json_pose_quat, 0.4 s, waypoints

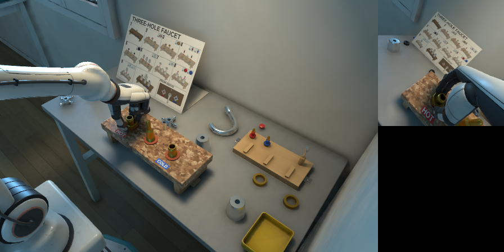R 480 105 113, -1 1 -100, 97 24 -1, 40, tips 17 36 176, 35 96 178, 8 98 179, -15 61 79, -32 59 72. Base. Camera 86 -519 777, 54 47 -70, 66 -76 -1
{"arm": {"position": [0.480, 0.105, 0.113], "rotation": [0.005, -0.617, -0.787, -0.001], "gripper": 0.040, "thumb": [0.017, 0.036, 0.176], "index": [0.035, 0.096, 0.178], "middle": [0.008, 0.098, 0.179], "ring": [-0.015, 0.061, 0.079], "little": [-0.032, 0.059, 0.072]}, "base": [0.000, 0.000, 0.000]}

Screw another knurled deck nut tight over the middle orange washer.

{"arm": {"position": [0.480, 0.104, 0.116], "rotation": [0.005, -0.618, -0.786, -0.001], "gripper": 0.047, "thumb": [0.021, 0.032, 0.176], "index": [0.034, 0.101, 0.178], "middle": [0.009, 0.102, 0.178], "ring": [-0.014, 0.057, 0.089], "little": [-0.030, 0.056, 0.081]}}
